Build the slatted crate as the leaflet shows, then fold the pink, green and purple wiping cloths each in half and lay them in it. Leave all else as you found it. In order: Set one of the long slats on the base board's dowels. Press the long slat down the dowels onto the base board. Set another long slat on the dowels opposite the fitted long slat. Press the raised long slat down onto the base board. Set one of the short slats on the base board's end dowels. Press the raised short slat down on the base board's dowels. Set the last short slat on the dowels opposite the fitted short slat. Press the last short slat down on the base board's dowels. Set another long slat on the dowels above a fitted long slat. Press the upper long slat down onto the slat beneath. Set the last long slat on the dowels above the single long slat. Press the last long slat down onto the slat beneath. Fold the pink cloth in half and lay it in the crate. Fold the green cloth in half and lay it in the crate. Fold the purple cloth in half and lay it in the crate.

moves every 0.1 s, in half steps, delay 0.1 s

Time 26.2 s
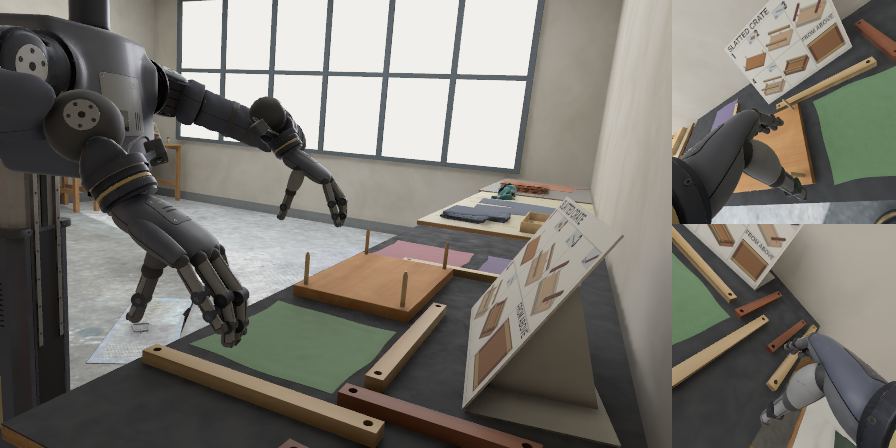C511 R467552374500600500598500481096t515488623i521606624m504606625r487607622l472604602e366486359 L493543493500600500402500519096t515512623i521394624m504394625r487393622l472396602e472509577

hold
R500494500 L500494500
R500480500e500480500 L500480500e500482500
R500464500e500464500 L500464500e500464500
R500456500e500456500 L499456502e500456500
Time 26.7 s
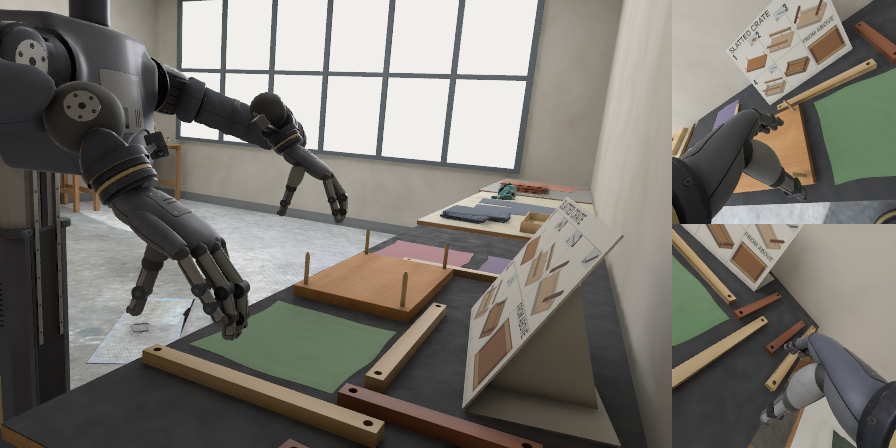C511 R467548374500600500598500481096t515488623i521606624m504606625r487607622l472604602e366484359 L493540493500600500402500519096t515512623i521394624m504394625r487393622l472396602e473508577

R497462501e500462500 L499462502e499460502
R500472500e500472500 L500472500e499470502
R500490500e500488500
Re500498500
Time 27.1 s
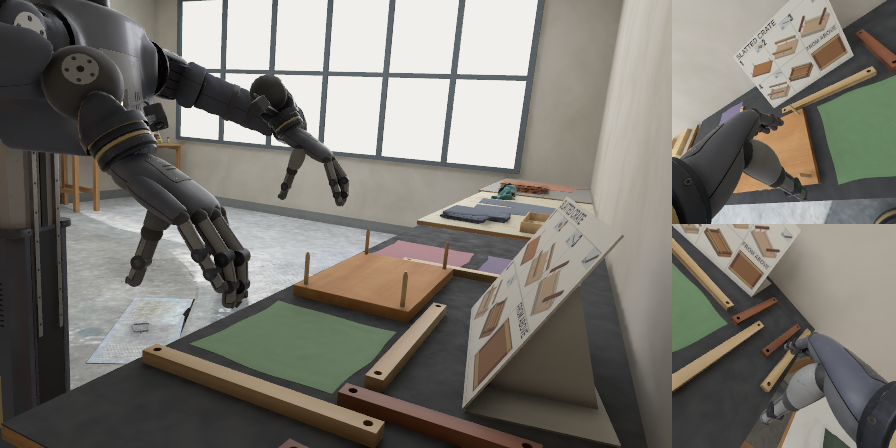C511 R467541374500600500598500481096t515488623i521606624m504606625r487607622l472604602e366476359 L493532493500600500402500519096t515512623i521394624m504394625r487393622l472396602e472499577

hold
hold
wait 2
Lr500502501
Li501500500m501500500r500525500l501510505
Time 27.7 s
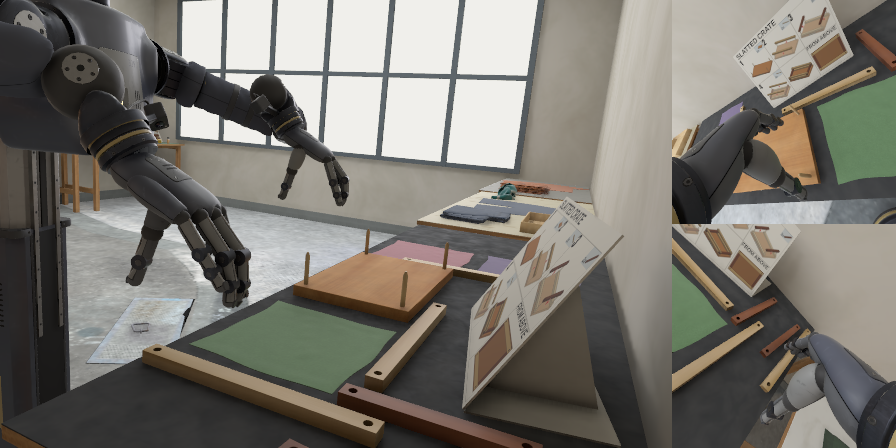C511 R467541374500600500598500481096t515488623i521606624m504606625r487607622l472604602e366475359 L493532493500600500402500519096t515512623i521394624m504394625r487393622l472396602e472499577

Li502500500m502500500r501555484l504540505
Lr502560458l507562484
Li502500500r502540445l506553458
Lr501514461l503526457
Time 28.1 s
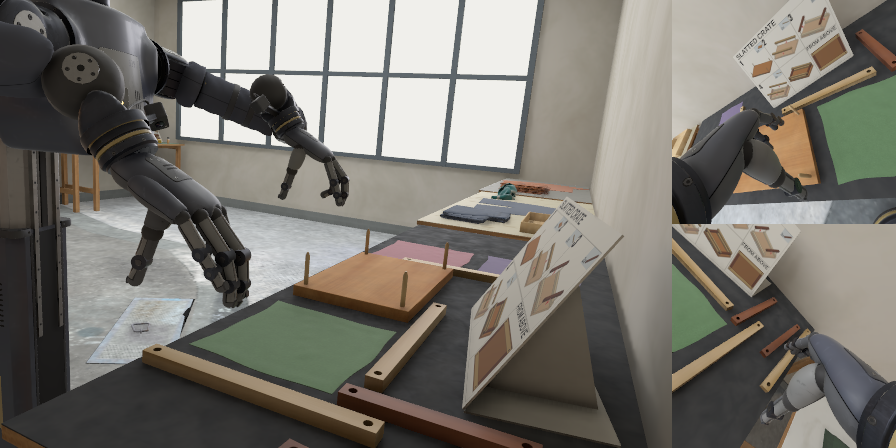C511 R467541374500600500598500481096t515488623i521606624m504606625r487607622l472604602e366475359 L493532493500600500402500519096t515512623i523394624m506394625r489454595l477448600e472499577

Lr501502483l500504472
Lr501500496l500500492
Ll501500498
Rr500498500 Ll501500498
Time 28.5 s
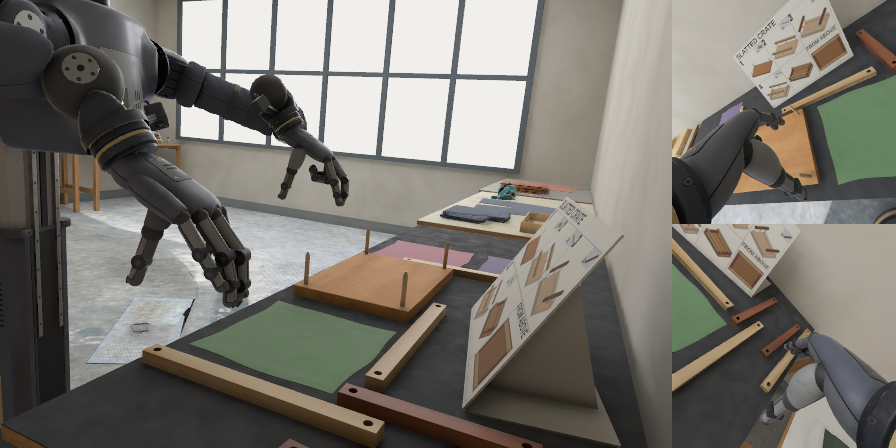C511 R467541374500600500598500481096t515488623i521606624m504606625r487607622l472604602e366475359 L493532493500600500402500519096t515512623i524395624m506394625r490460567l478462563e472499577

Ri501500500m501500500r500475500l501490505 Ll500499497
Ri502500500m502500500r501445484l504460505
Rr502440459l507438484
Ri502500500r503460446l506447457
Rr502485464l503474455
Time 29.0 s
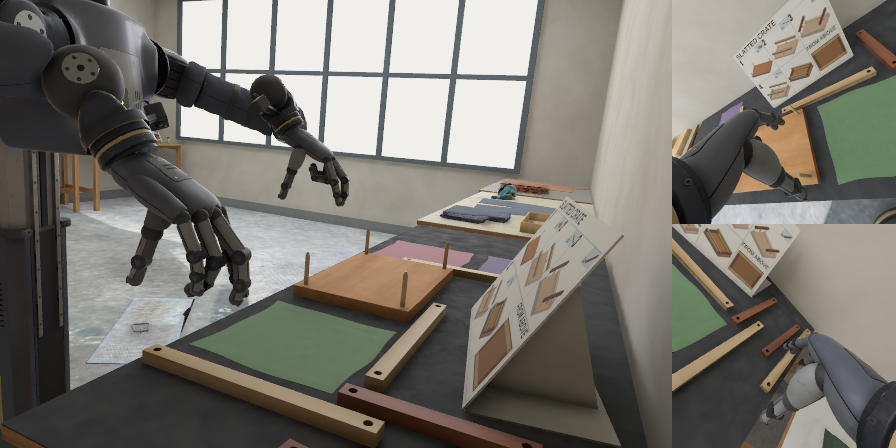C511 R467541374500600500598500481096t515488623i523605624m506606625r488554606l476565607e366475359 L493532493500600500402500519096t515512623i524395624m506394625r491460567l478461560e472499577

Rr501498486l500497472
Rr500500498l500500493
R499500502500498500500t500505501i500492501m500495500r500501496l500500496
R503504508500492500500t500512501i500485501m500488500
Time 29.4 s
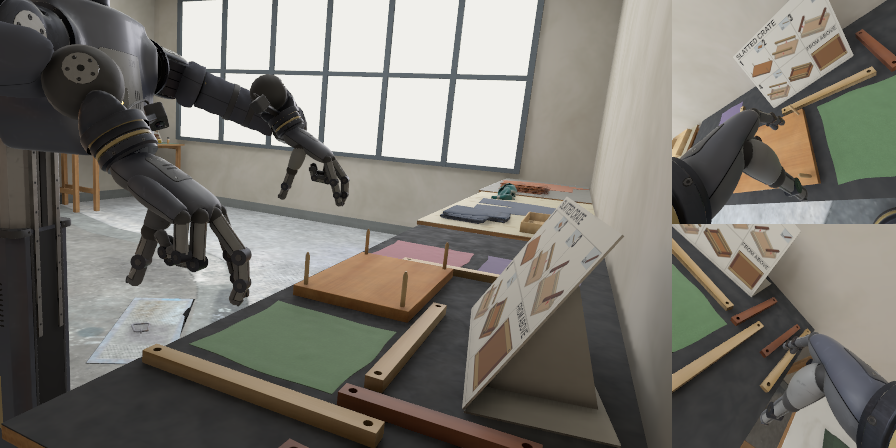C511 R467541374500600500598500481096t515488623i524605624m506606625r490540570l478539562e366475359 L493532493500600500402500519096t515512623i524395624m506394625r491460567l478461560e472499577

R507510514500482500500i500486501m500488500e501542503
R513518524500468500500t500513500i500489500m500488500
R516528532500456500500t500513500i500489500m500488500
R522530539500448500500t500514500i500489500m501488500
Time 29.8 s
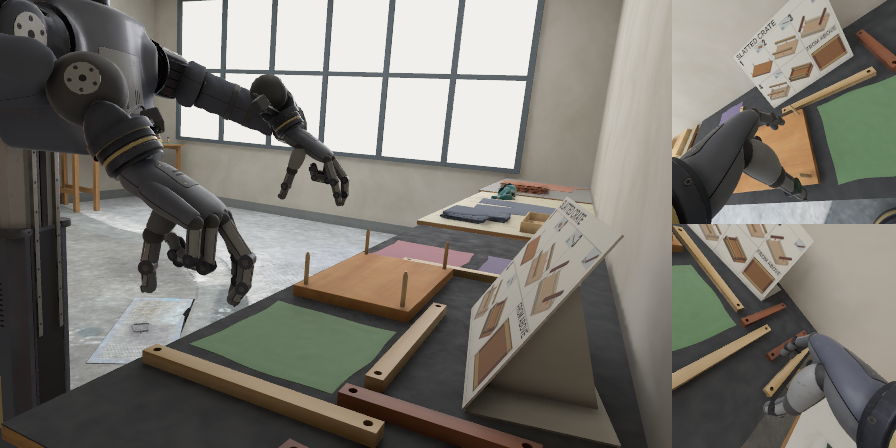C511 R468544378500600500600500496076t515500624i524590626m506593625r490540567l478539560e367484360 L493532493500600500402500519096t515512623i524395624m506394625r491460567l478461560e472499577

R525532542500444500500t500513500i500489500m501488500
R525532542500442500500t500510500i500495500m500489500
R523534541500442500500t500503500i500495500m500495500
R522534543501442498500t500502500m500496500
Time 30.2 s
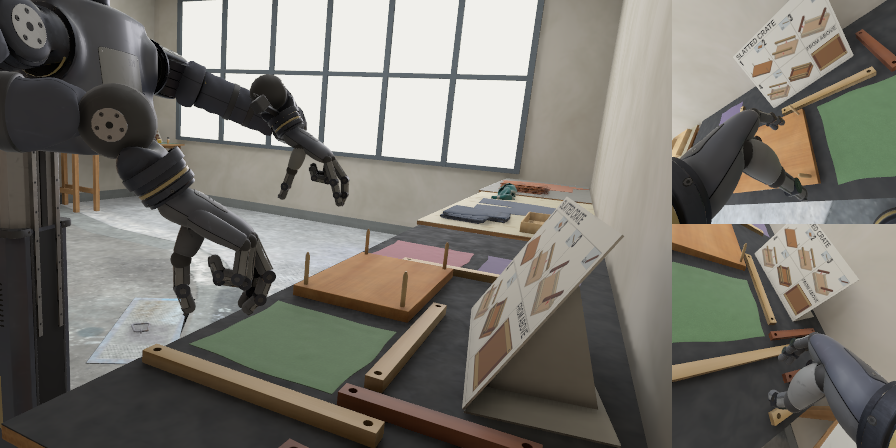C511 R474551386499600500593501536047t515516624i524577626m507579625r490540567l478539560e374501363 L493532493500600500402500519096t515512623i524395624m506394625r491460567l478461560e472499577

R522532543501442498500t500502500i500497500r500500499
R523532541498442499500t501514498i499492499m500492498r500500497l501501498
R523538541498444499500t500503500i500498500m500498500r500500499l501500500
R521554536500450500500t500499500i500502500m500501500r500500501
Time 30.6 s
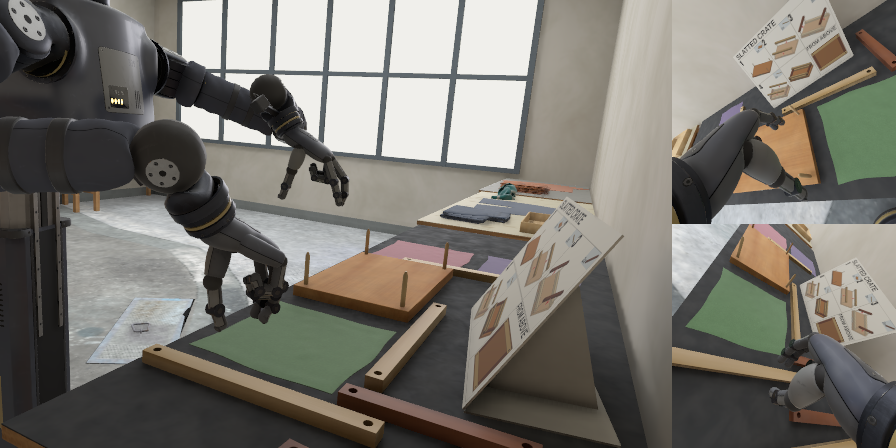C511 R479558396500600500568500573038t515521624i524573626m507574625r490540566l478539559e386512369 L493532493500600500402500519096t515512623i524395624m506394625r491460567l478461560e472499577

R515564529500460500500l500500501
R507556514500478500500r500500501
R501538503
R498518499
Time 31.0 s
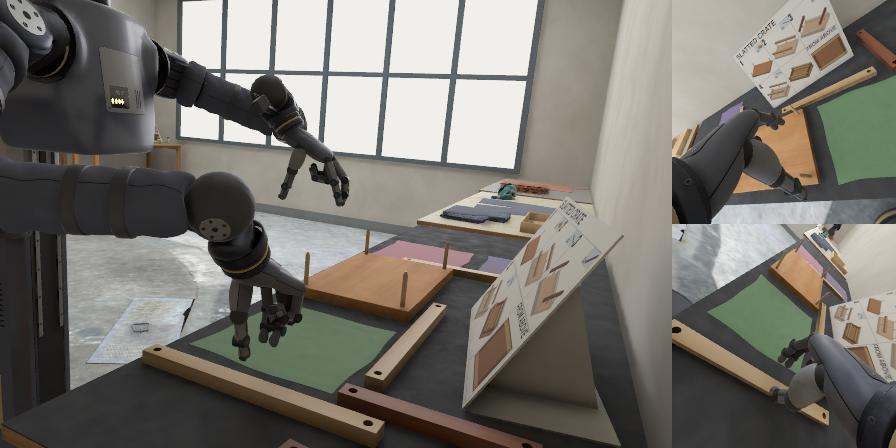C511 R483571402499600500544500590040t515520624i524575626m507575625r490540566l479539559e397520376 L494532493500600500402500519096t515512623i524395624m506394625r491460567l478461560e472499577

hold
R500500500
hold
R500502500
R498510499
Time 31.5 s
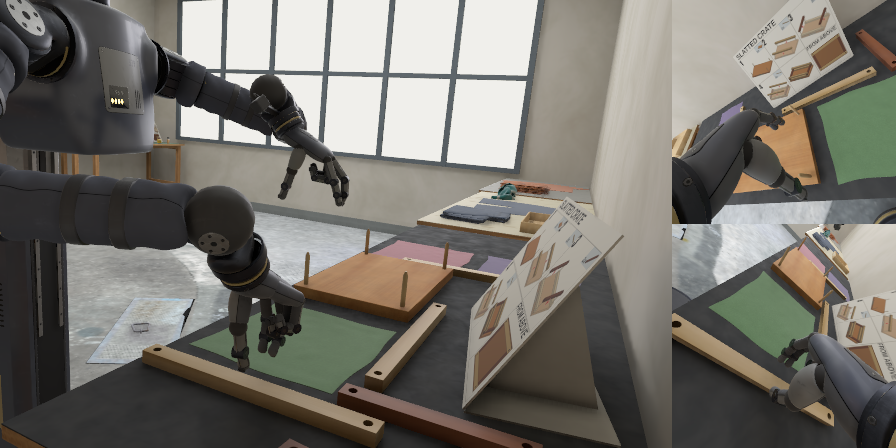C511 R482573402499600500544500590040t515520624i524575626m507575625r490540566l479539559e397520376 L493532493500600500402500519096t515512623i524395624m506394625r491460567l478461560e472499577

R497520501
R497530501
R497536501
R497532501
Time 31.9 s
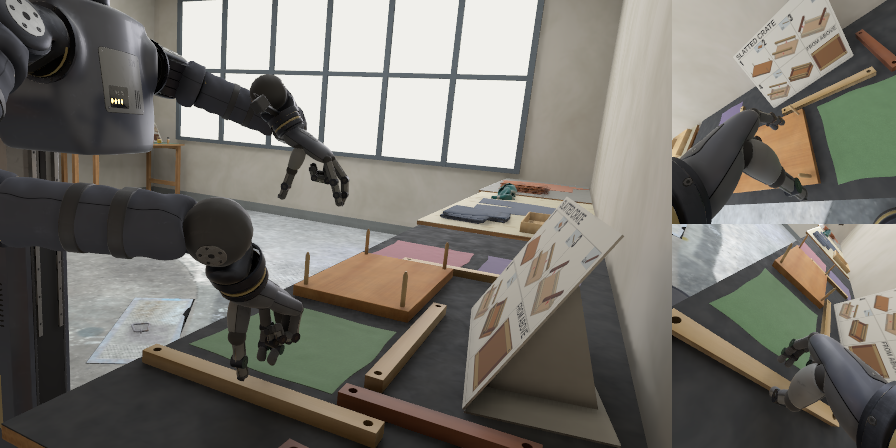C511 R482578402499600500544500590040t515520624i524575626m507575625r490540566l479539559e397522378 L493532493500600500402500519096t515512623i524395624m506394625r491460567l478461560e472499577

R497522501499502497500
R498512499
R500504500500500500500
hold
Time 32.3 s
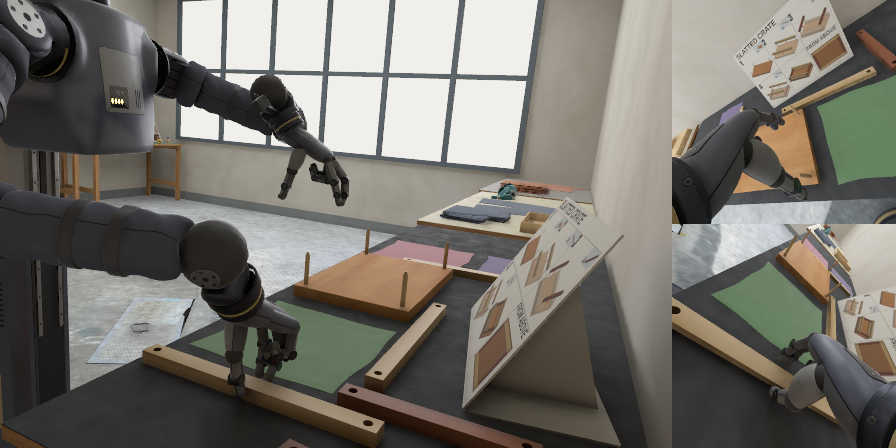C511 R482582402500600500545500589040t515520624i524575626m507575625r490540566l479539559e396524378 L493532493500600500402500519096t515512623i524395624m506394625r491460567l478461560e472499577

hold
hold
R498502499
R498506499
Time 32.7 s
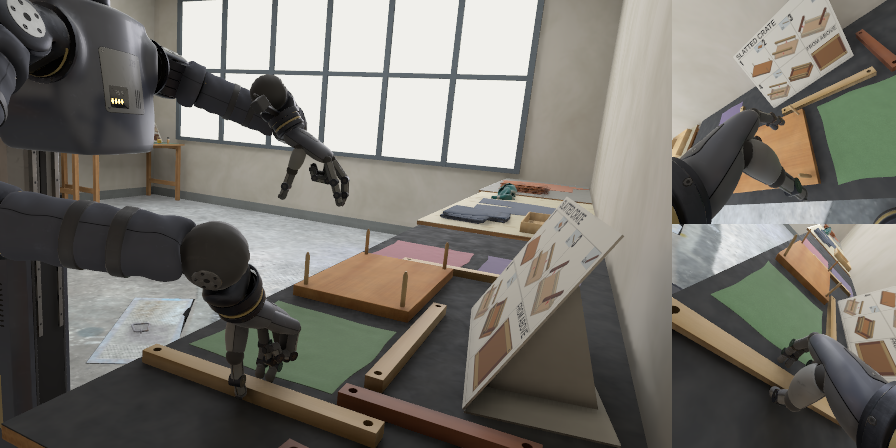C511 R482583402500600500545500590040t515520624i524575626m507575625r490540566l479539559e396524378 L493532493500600500402500519096t515512623i524395624m506394625r491460567l478461560e472499577

R500508500
R500510500
R500510500
R500508500
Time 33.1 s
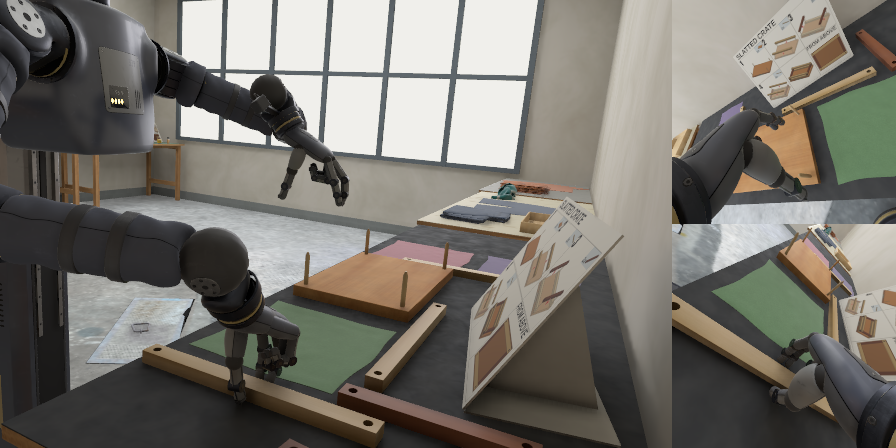C511 R482585402500600500544500590040t515520624i524575626m507575625r490540566l479539559e396524379 L493532493500600500402500519096t515512623i524395624m506394625r491460567l478461560e472499577

R500508500
R500510500
R500500500
hold
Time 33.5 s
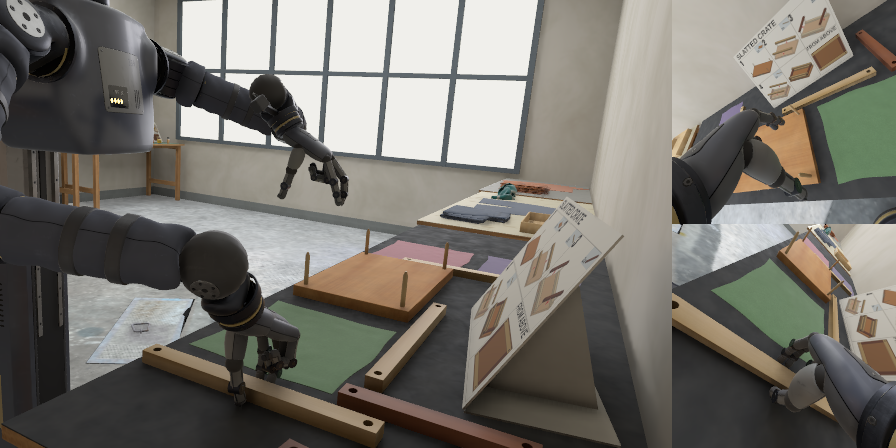C511 R482585402500600500545500589040t515519624i524574625m507575625r490540566l479539559e397525379 L493532493500600500402500519096t515512623i524395624m506394625r491460567l478461560e472499577

hold
hold
hold
hold
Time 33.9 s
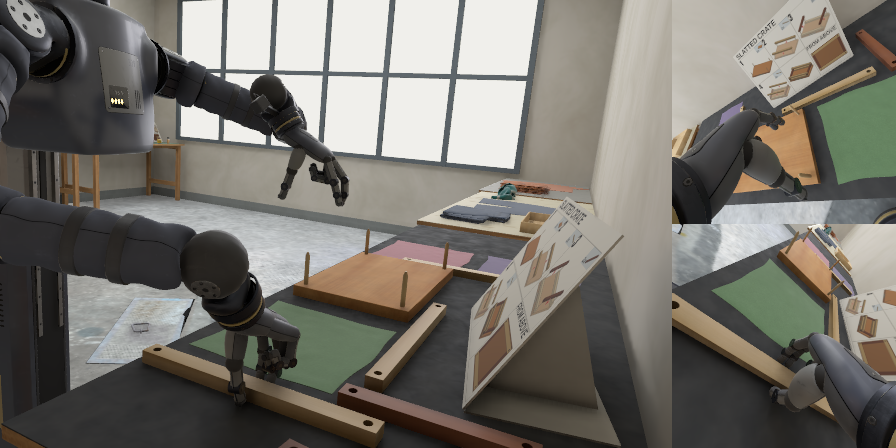C511 R482585402500600500545500590040t515519624i524575626m507575625r490540566l479539559e397524379 L493532493500600500402500519096t515512623i524395624m506394625r491460567l478461560e472499577

Rt500501500i500499500
R498498499t500505500i500495500m500495500
R498494499
Ri500495500
Rt500503500i500495500m500495500
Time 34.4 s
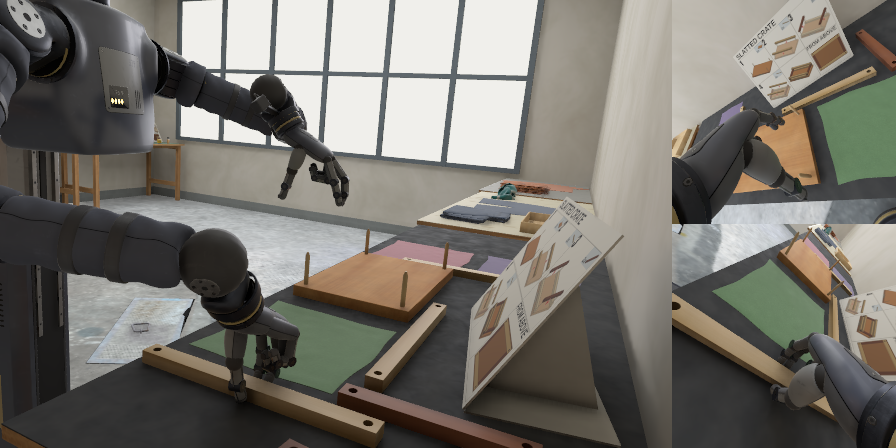C511 R481584402500600500545500590031t515524624i524570626m507570625r490540566l479539559e396524379 L493532493500600500402500519096t515512623i524395624m506394625r491460567l478461560e472499577

R500498500t500503500i500495500m500495500
Rt500503500i500494500m500495500
Rt500499500i500494500m500495500
Rt500503499i500498499m500499499
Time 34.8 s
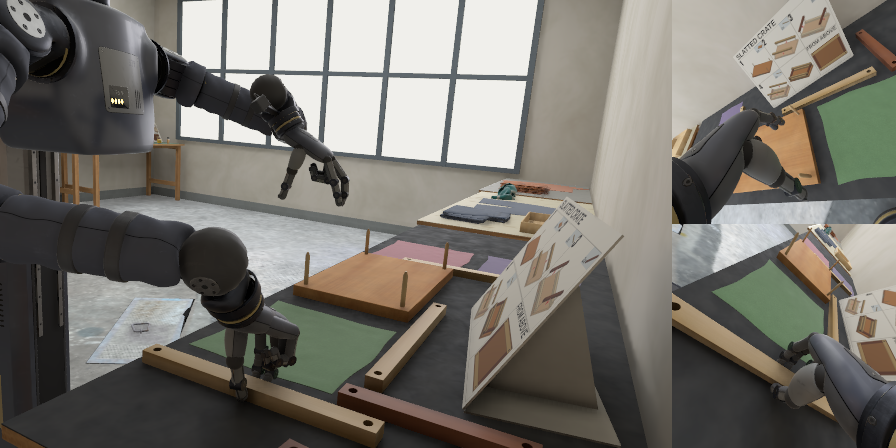C511 R481584402500600500545500590026t515525624i524565626m507566625r490540566l479539559e396524379 L493532493500600500402500519096t515512623i524395624m506394625r491460567l478461560e472499577

Rt501511497i499496498m500496498r500500498l500500498
R500498500t501521495i499494497m499494497r500500497
R500488500t502521494i499491497m499492497l501500497
R500472500i499490497r500500497
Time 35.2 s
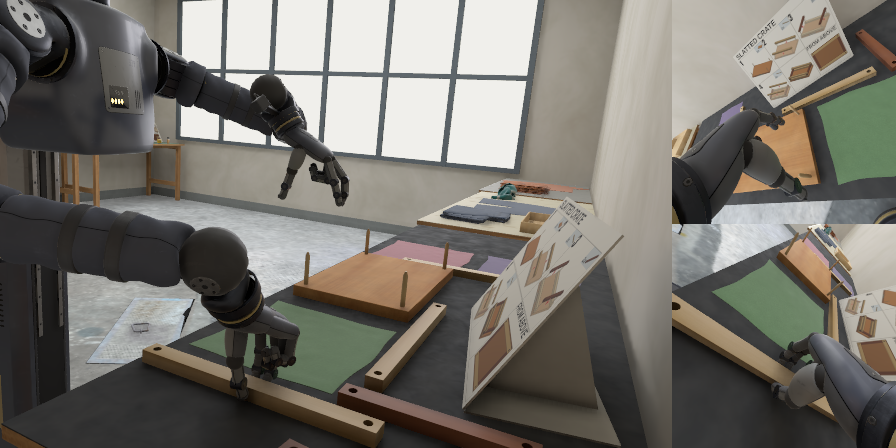C511 R482583402500600500545500590023t515527624i524565625m506565625r490540564l479539557e396524379 L493532493500600500402500519096t515512623i524395624m506394625r491460567l478461560e472499577

R500452500t501518495m500491497r500500497l501501497
R500440500
R500448500r500500497l500500498
R499466502r500500497l500500498
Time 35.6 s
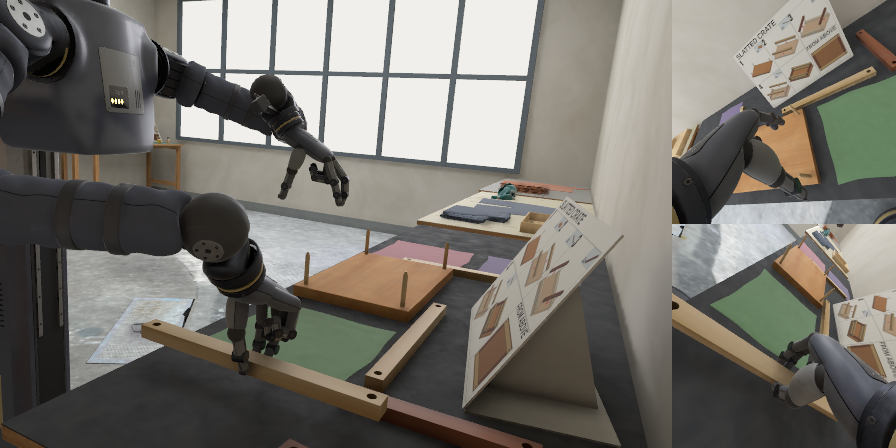C511 R482573402500600500545500589023t515527624i524565625m507565625r490540561l479540555e396521376 L493532493500600500402500519096t515512623i524395624m506394625r491460567l478461560e472499577

R499484502
R500494500t502518495r500501497l500501498
hold
hold
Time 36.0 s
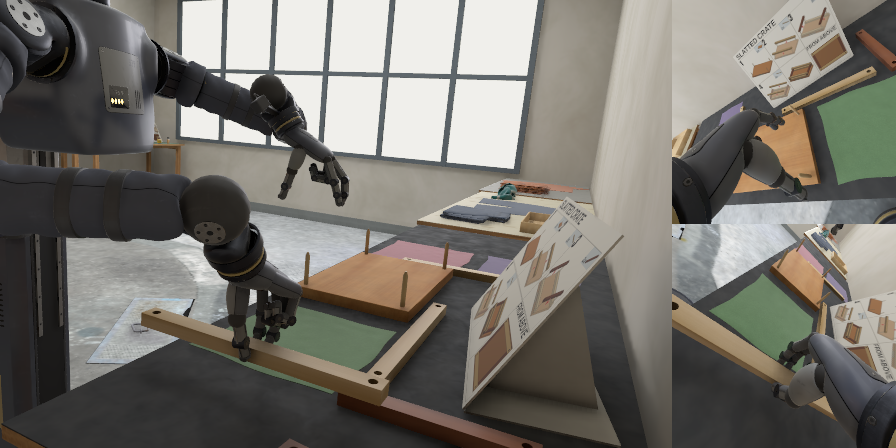C511 R482570402500600500545500590023t515527624i524565625m507565625r491541558l479540552e395520375 L493532493500600500402500519096t515512623i524395624m506394625r491460567l478461560e472499577

R498486504500498500500r499501499l500501499 L499500502500502500500t500496501i500507501m500504500
R496472514500496500500 L498500504500504500500t500495501i500508501m500505500
R488470550500484500500 L499500506500508500500t500496501i500507501m500505500
R481476586500472500500r500502499 L500498509500512500500t500493501i500505500m500505500
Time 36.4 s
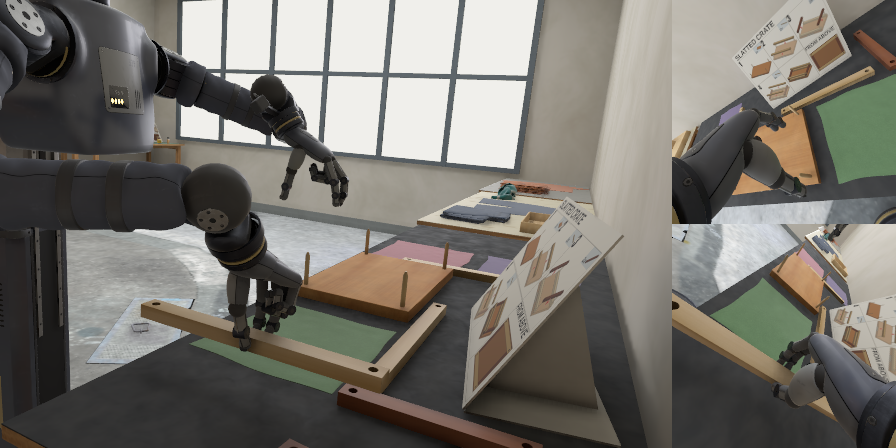C511 R481566404500600500542500591023t515527624i524565625m507565625r490541557l478541551e396519375 L493532493500600500402500521093t515508624i524402625m506398625r491460567l478461560e472499578

R475478607500466500500 L500498511500518500500t500494500i500505500m500505500
R475476614500462500500 L501500513500522500500m500505500
R474478616500462500500 L500500515500526500500t500496500i500504500m500505500
R474478616500462500500 L499500517500528500500t500495500i500505500m500505500
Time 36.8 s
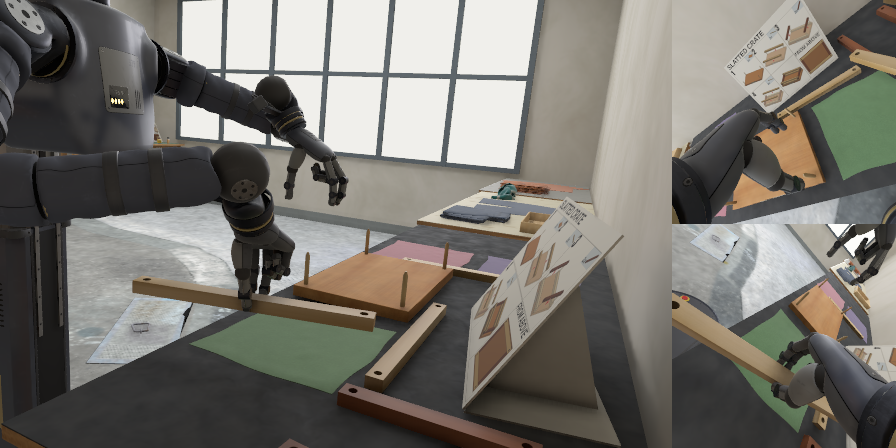C511 R475561431500600500512500599023t515527624i524565625m507565625r490543556l478542551e403522380 L493532496500600501407500538080t515501624i524408625m506404625r491460567l478461560e470497586

R472478615500462500500 L499500517500528500500t500494500m500505500
R472476615502462501500 L501500518498528499500i500504500m500505500
R472476615501462503500 L501500518498530499500t500495500i500505500m500505500
R475478614500462500500 L499500517500530500500t500495500m501505500
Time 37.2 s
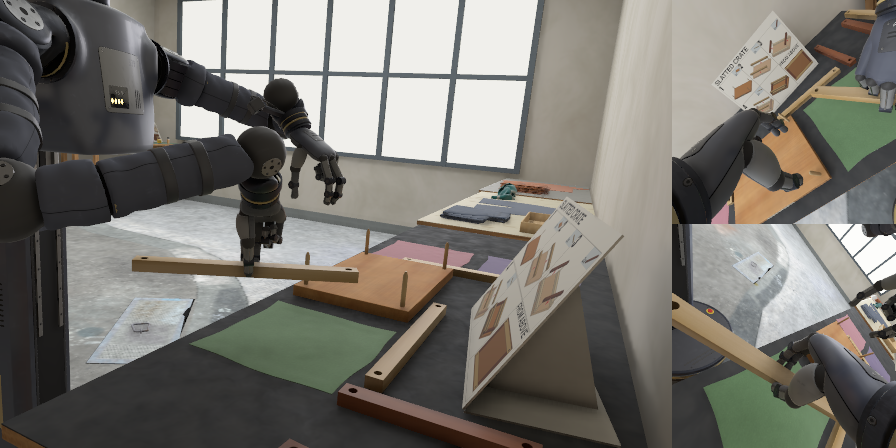C511 R470557454500600500486500599023t515527624i524565625m507565625r490543556l478542551e412525387 L494532499500600500416500555070t515496624i524412625m506410625r491460567l478461560e466496592

R475478614500462500500 L499500517499526502500t500495500i500505500m501505500
R473478613502462501500 L500500515499522502500t500495500i500505500m500505500
R475478609502464501500 L500500511500518500500t500496500i500505500m500505500
R477480599500468500500 L499500508500514500500t500496500i500505500m500505500
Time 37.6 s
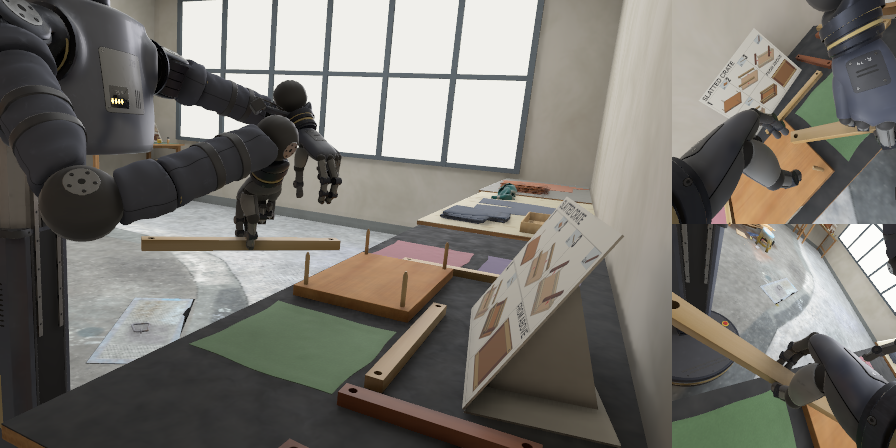C511 R465552479500600500458500591023t515527624i524565625m507565625r490543556l478542551e426527402 L494532503500600500429500570058t515490624i524419625m506416625r491460567l478461560e463494599

R483484571500478500500 L500500504500510500500t500496500i500505500m500505500
R489490543502486501500 L501500503500506500500t500496500i500505500m500505500
R494496517 Lt500496500i500505500m500505500
R498498504 L498498499t500496500i500505500m500505500
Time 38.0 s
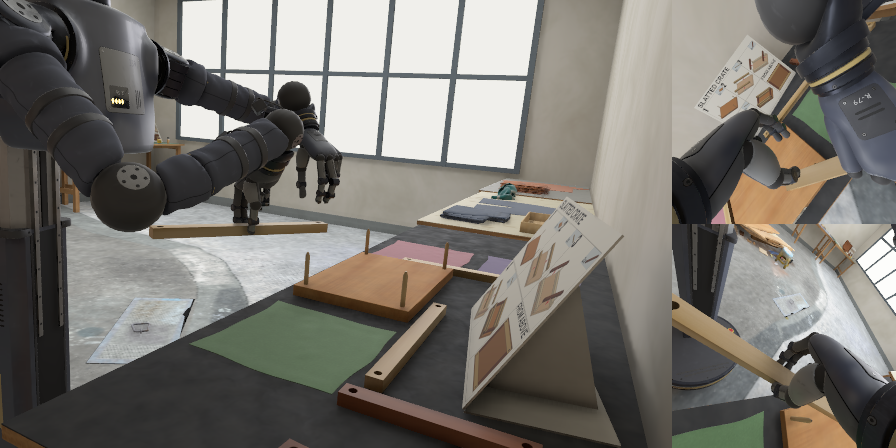C511 R462549494500600500444500583023t515527624i524565625m507565625r490543556l478542551e435526415 L494532504500600500434500575047t515485624i524425626m506422625r491460567l478461560e461494601

Lt500496500i500505500m500505500
Lt500496500i500505500m500505500
Lt500496500i500505500m500505500
Lt500496500i500505500m500505500 B506500507
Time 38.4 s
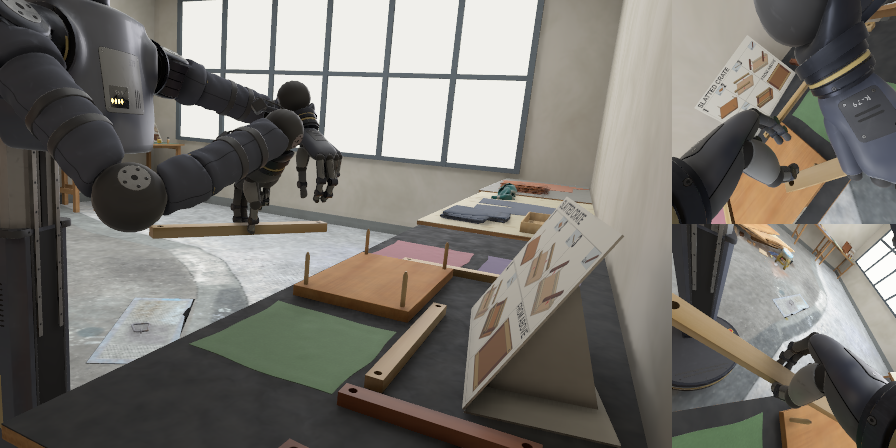C511 R462549494500600500445500583023t515527624i524565625m507565625r490543556l478542551e435526416 L493532504500600500433500575036t515481624i524431626m506428625r491460567l478461560e461493601

Lt500496500i500506500m500505500 B516500519
Lt499495500i500506500m500505500 B528501534
Lt499495500i500506500m500505500 B539502548
Lt500495500i500506500m500505500 B548502557
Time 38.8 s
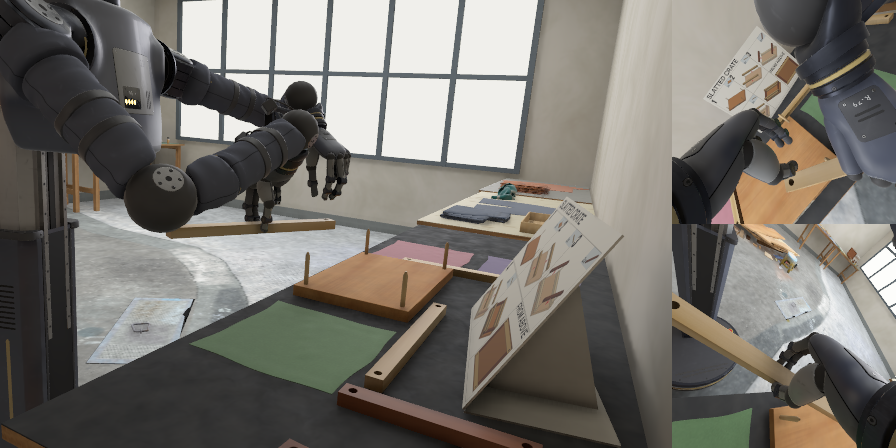C511 R470549499500600500439500579023t515527624i524565625m507565625r490543556l478542551e446527418 L501532511500600500428500569025t515476624i524438626m506434625r491460567l478461560e462493605

R505502504498498499500 L505504504t500495500i500506500m500505500 B554503563
Lt500495500i500506500m500505500 B558504569
L498500504t500495500i500506500m500505500 B559504571
Lt500495500i500506500m500505500 B557504567
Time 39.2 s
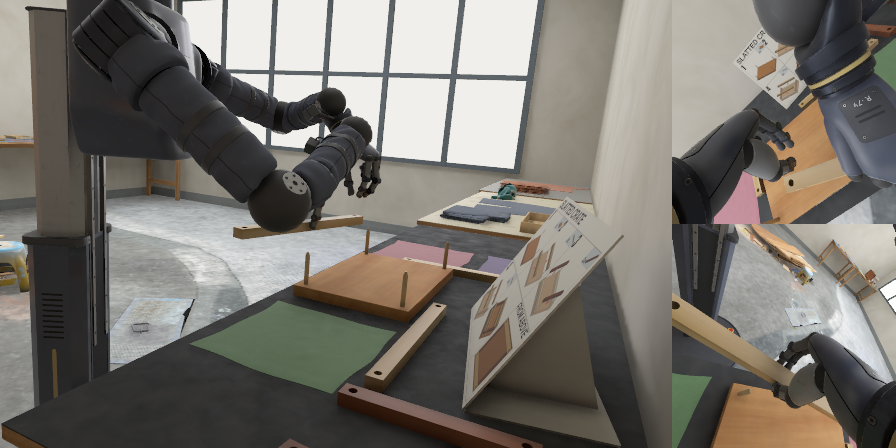C511 R496549520501600500421501562023t515527624i524565625m507565625r490543556l478542551e494526438 L523532540500600500414500551011t515469624i524446626m506441625r491460567l478461560e463493622

Lt500495500m500505500 B552503562
Rt503519494m499491496 L496498498t500495500m500505500 B546503554
Lt500495500m500505500 B537502544
Lt500495500m500504500 B527501531
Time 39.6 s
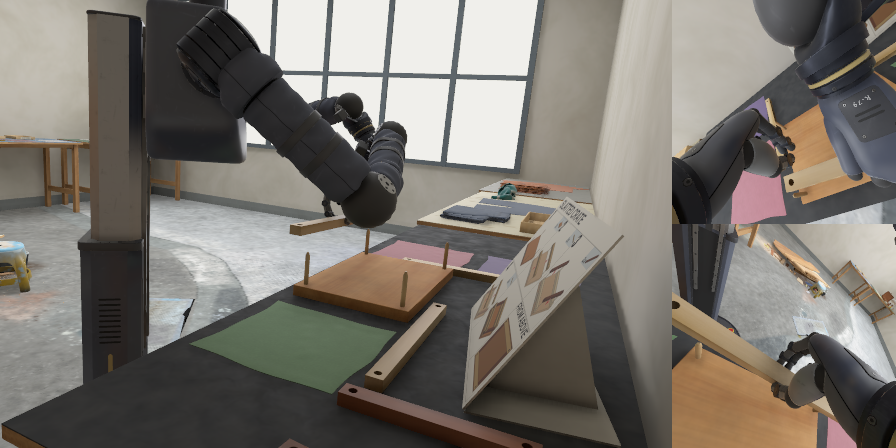C511 R510550538500600500413501549023t516527624i524565625m506565625r490543556l478542551e518526454 L534533562500600500407500537001t515464625i524450626m506446626r491460567l478461560e461493632

L495496496t500495500 B515501516
R496496494 L497496492t500495500
Lt500495499i499502499m500503499r500500499l501500499
Lt501491497i499504498m499505498r500500497l501500498
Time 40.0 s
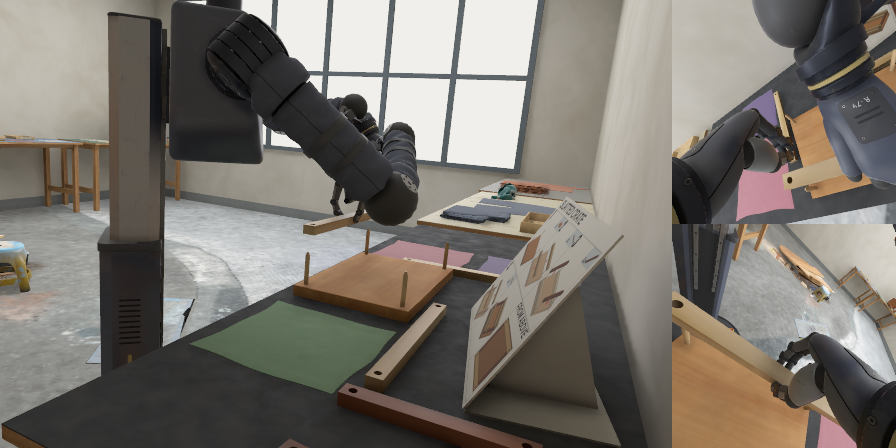C511 R514549543500600500411501545023t516527624i524565625m506565625r490543556l478542551e528526462 L537533567500600500406500533000t515460625i524449626m506449626r491460567l478461560e461494636

L499500502l501500497
Lt500497498i500502499m500501499r500500497
Lm500501499r500500497l500500497
Rt501519495 Lt500497499
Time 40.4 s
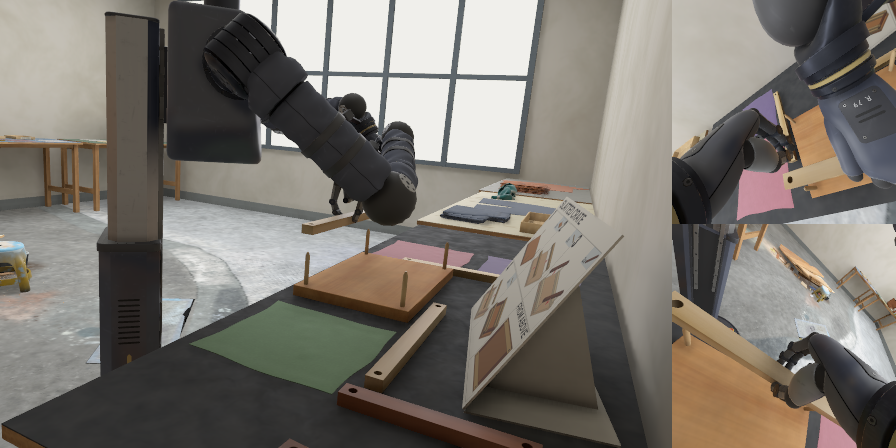C511 R514549543501600500411501545023t516527624i524565625m506565625r490543556l478542551e528526462 L536532567500600500406500533000t515459624i524450625m506450625r491460563l479461557e461494636

Lr499499498l500499498
hold
hold
R497514503 L498506504500506500500
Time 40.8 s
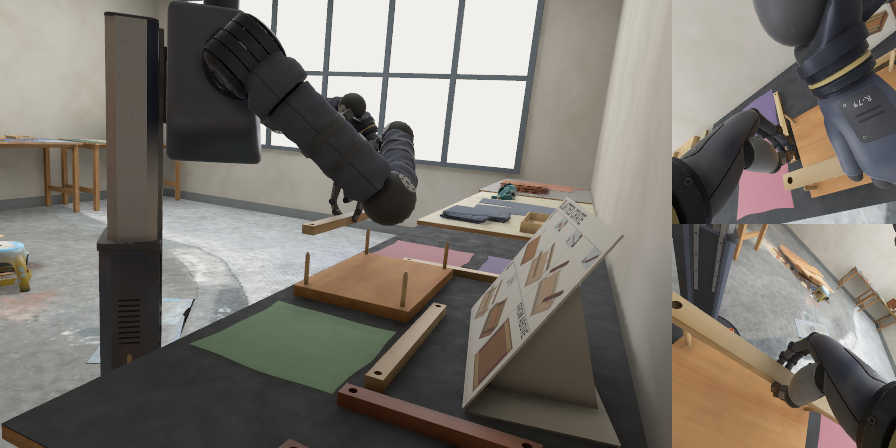C511 R514549543501600500411501545023t516527624i524565625m506565625r490543556l478542551e528526462 L536532567500600500405500533000t515459624i524450625m506450625r490459561l479460555e461494636

R493528506 L494512508500514500500
R490532507499498502500 L488522517500526500500
R492528507 L483532523500538500500
R496516505 L481538528500546500500
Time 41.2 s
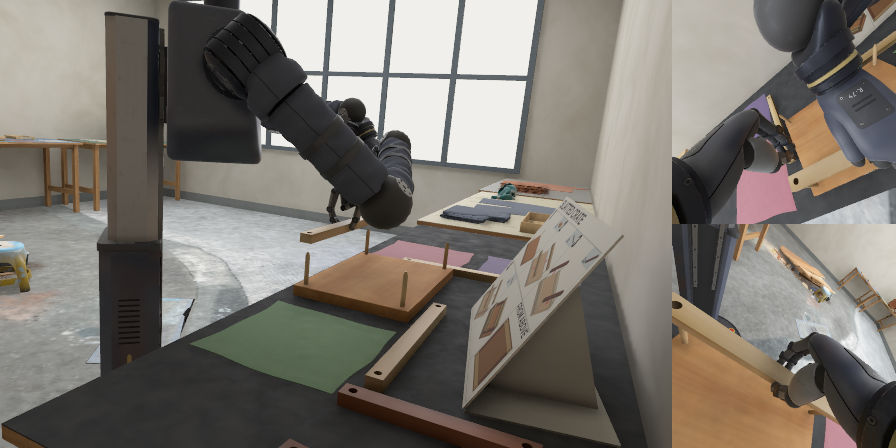C511 R512556544500600499410500544023t516527624i524565625m506565625r490543556l478542551e526529462 L534537570500600500414500550000t515459624i524450625m506450625r490459561l479460555e455494638

L480542530500550500500
L481540528498550499500
L482534525498544499500
R500500500 L487524518500532500500
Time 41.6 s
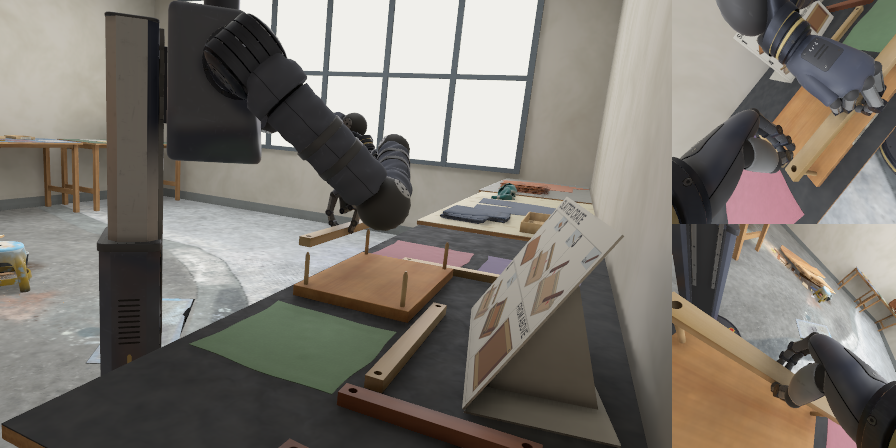C511 R512556544500600499410500544023t516527624i524565625m506565625r490543556l478542551e526529462 L530546577500600499437500578000t515459624i524450625m506450625r490459561l479460555e450494640

L492514512500520500500
hold
L498502499
hold
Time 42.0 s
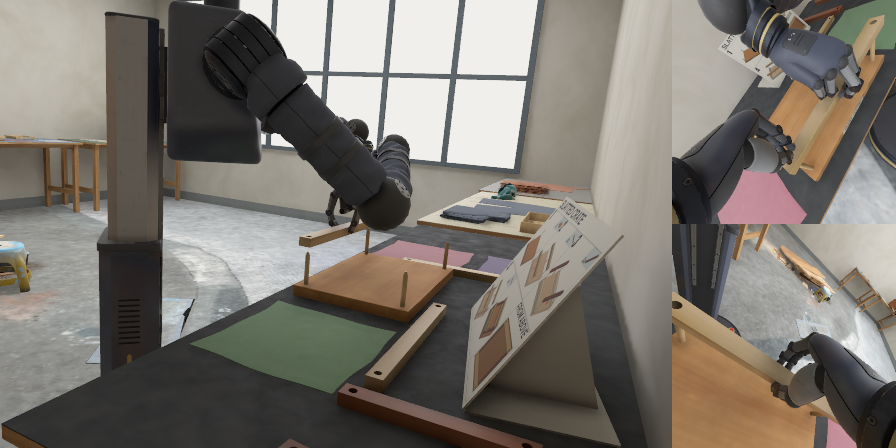C511 R512557544500600499410500544023t516527624i524565625m506565625r490543556l478542551e526529462 L529548578500600499444501583000t515459624i524450625m506450625r490459561l479460555e449495640

hold
hold
R498502499t500519494i498490497m500492497
R498506499503498499500
R498508499
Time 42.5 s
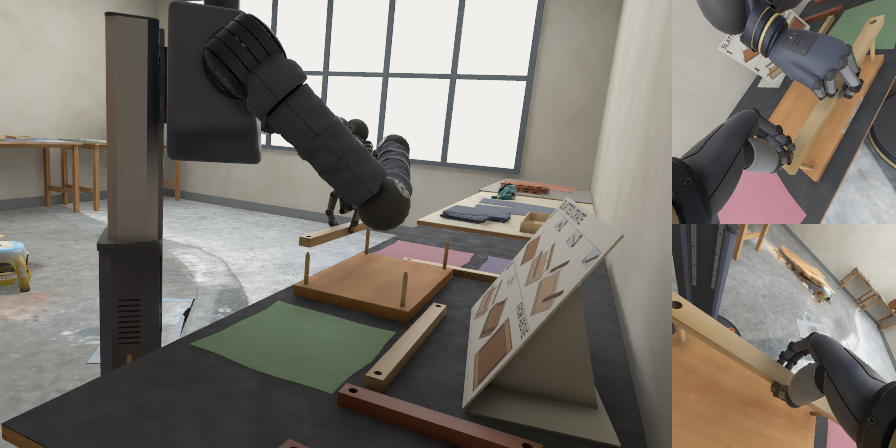C511 R512557544500600499410500544023t516527624i524565625m506565625r490543556l478542551e526529462 L529548578500600499444500583000t515459624i524450625m506450625r490459561l479460555e449495640

R498510499
R498510499500498500500
R500510500
R500510500
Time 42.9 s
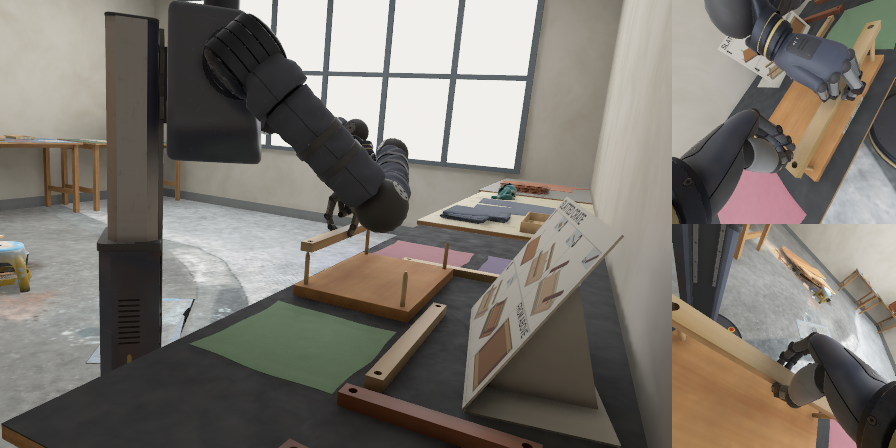C511 R511559544500600500410500543023t515527624i524565625m507565625r490543556l478542551e525530462 L529548578500600499444500583000t515459624i524450625m506450625r490459561l479460555e449495640

R500510500
R500500500
R500498500
hold
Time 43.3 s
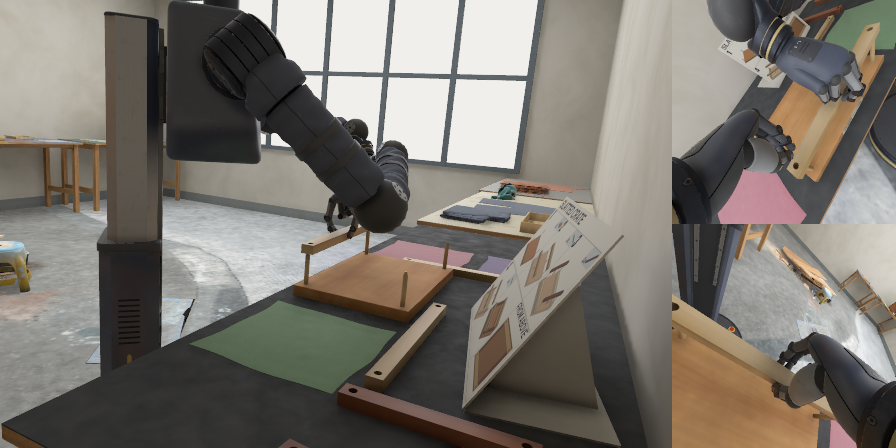C511 R511560544500600501409500542023t515527624i523564625m507565625r490543556l478542551e525530462 L528548578500600499444500583000t515459624i524450625m506450625r490459561l479460555e449495640

hold
hold
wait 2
R500496500
R500492500
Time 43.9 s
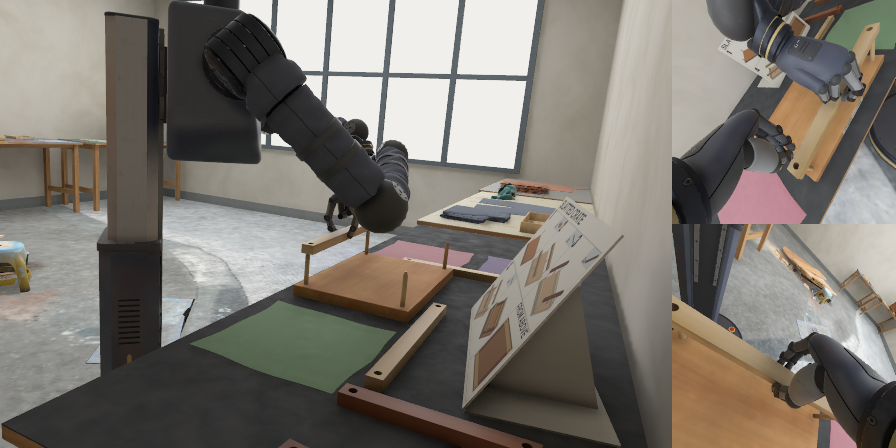C511 R511560544500600500409500542023t515527624i523564625m507565625r490543556l478542551e525530462 L529548578500600499444500583000t515459624i524450625m506450625r490459561l479460555e449495640

R500490500
R500490500t503519495
hold
hold
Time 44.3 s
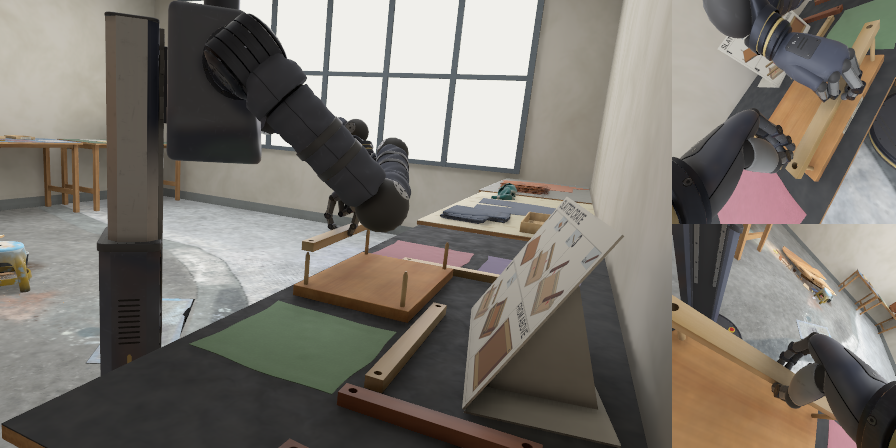C511 R512558544500600501410500543023t515527624i524565625m507565625r490543556l478542551e525529462 L529548578500600499444500583000t515459624i524450625m506450625r490459561l479460555e449495640

hold
R498500499500502500500
R499502497500504500500
R501506498500504500500
